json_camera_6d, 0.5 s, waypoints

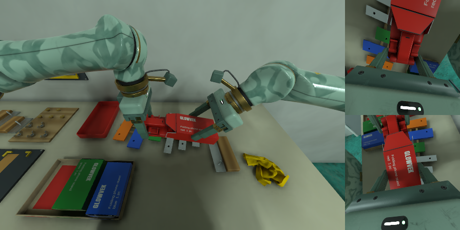R 69 32 358, -69 50 52, 2 -70 71, 77. L -78 27 354, 7 71 71, -1 71 -71, 73. Base. Camera 1238, 0 -71 -71
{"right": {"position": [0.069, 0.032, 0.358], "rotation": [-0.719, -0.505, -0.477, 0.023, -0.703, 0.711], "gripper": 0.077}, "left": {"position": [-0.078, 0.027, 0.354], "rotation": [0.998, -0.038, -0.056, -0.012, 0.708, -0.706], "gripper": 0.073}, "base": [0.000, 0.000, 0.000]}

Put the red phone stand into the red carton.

{"right": {"position": [0.069, 0.032, 0.358], "rotation": [-0.718, -0.506, -0.477, 0.023, -0.703, 0.711], "gripper": 0.072}, "left": {"position": [-0.032, 0.030, 0.355], "rotation": [1.000, 0.000, -0.017, -0.012, 0.711, -0.703], "gripper": 0.063}, "base": [0.000, 0.000, 0.000]}
